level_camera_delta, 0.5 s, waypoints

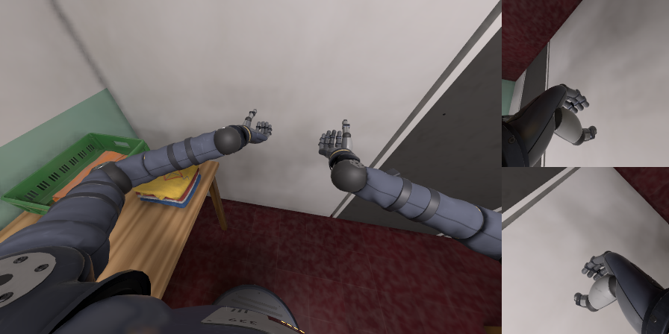R 287 318 445, 23 -37 90, 9 93 36, 42, tips 15 19 124, 21 76 125, 4 76 125, -13 76 121, -27 78 109. L 23 338 539, 30 -22 93, -38 -92 -10, 42, tips 15 -18 124, 21 -75 125, 4 -76 125, -12 -76 122, -27 -78 109. Base. Head 14 48. Camera 616, 0 75 67, 100 0 0

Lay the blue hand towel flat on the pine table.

R500499498500500500499t500500500i500500500m500500500r500500500l500500500 L500499498500500500500t500500500i500500500m500500500r500500500l500500500 B364500500 E499500
